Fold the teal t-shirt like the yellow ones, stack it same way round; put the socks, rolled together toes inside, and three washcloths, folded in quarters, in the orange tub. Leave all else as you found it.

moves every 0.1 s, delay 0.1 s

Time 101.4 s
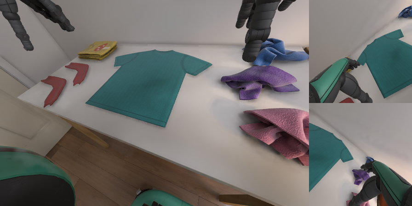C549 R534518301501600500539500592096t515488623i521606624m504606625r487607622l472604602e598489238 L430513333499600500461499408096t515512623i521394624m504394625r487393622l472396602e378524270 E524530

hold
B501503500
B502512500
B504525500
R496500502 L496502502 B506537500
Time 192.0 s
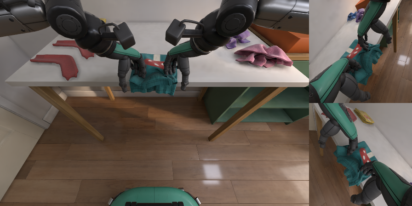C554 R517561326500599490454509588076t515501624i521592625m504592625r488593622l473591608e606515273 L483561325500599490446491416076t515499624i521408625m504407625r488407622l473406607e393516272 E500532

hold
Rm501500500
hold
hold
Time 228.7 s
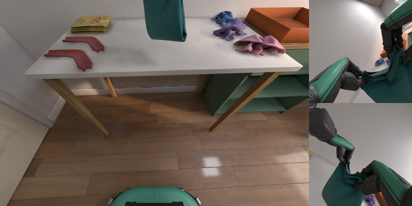C554 R509508364506576564506436576003t514534625i522553626m501551627r487547622l472549610e583485276 L493508390548577543443564449000t516463626i522447626m501449626r488453622l472451609e419514288 E500532

B511553479
B512556478
B512560476
B513563474
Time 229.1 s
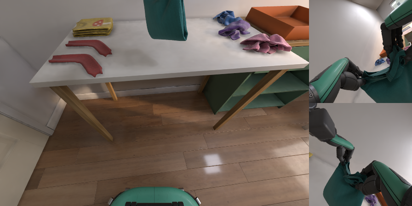C554 R509508364506576564506436576003t514534625i522553626m501551627r487547622l472549610e584485276 L493508390548577543443564449000t516463626i522447626m501449626r488453622l472451609e420514287 E500532

B514566473
B515568473
B515570472
B515572471
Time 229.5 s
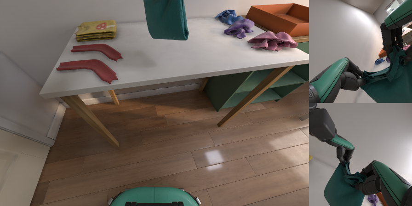C554 R509508364506576564506436576003t514534625i522553626m501551627r487547622l472549610e585485276 L493508390548577543443564449000t516463626i522447626m501449626r488453622l472451609e421514287 E500532

B515572471
B516572471
B516572471
B515572471
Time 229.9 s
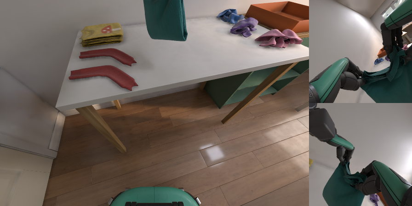C554 R509508364506576564506435576003t513534625i522553626m501551627r487547622l472549610e585485276 L493508390548576543443564449000t516463626i522447626m501449626r488453622l472451609e421514287 E500532

B515571472
B515569472
B514567473
B513565474
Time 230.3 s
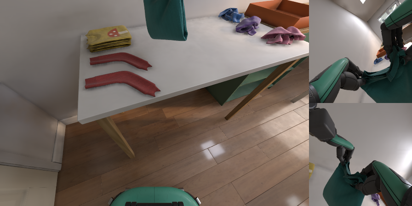C554 R509508364506576564506435576003t513534625i522553626m501551627r487547622l472549610e585485276 L493508390548576543443564449000t516463626i522447626m501449626r488453622l472451609e421514287 E500532

B513562475
B513558476
B511554478
B510550480
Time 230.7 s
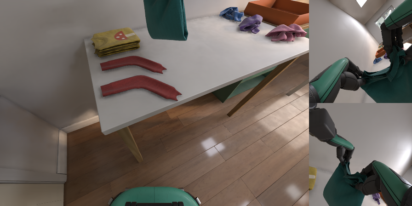C554 R509508364506576564506436576003t513534625i522553626m501551627r487547622l472549610e584485276 L493508390548576543443564449000t516463626i522447626m501449626r488453622l472451609e421514287 E500532

B509546482
B508541484
B507535486
B506530488
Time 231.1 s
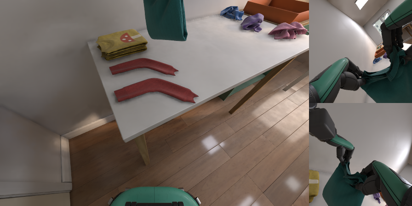C554 R509508364506576564506436576003t513534625i522553626m501551627r487547622l472549610e582485275 L493508390548576543443564449000t516463626i522447626m501449626r488453622l472451609e419514289 E500532

B505525490
B504519492
B503513495
B501507497
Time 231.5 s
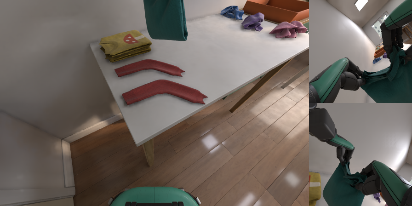C554 R509508364506576564506436576003t513534625i522553626m501551627r487547622l472549610e583485275 L493508390548576543443564448000t516463626i522447626m501449626r488453622l472451609e419514288 E500532

hold
hold
hold
hold
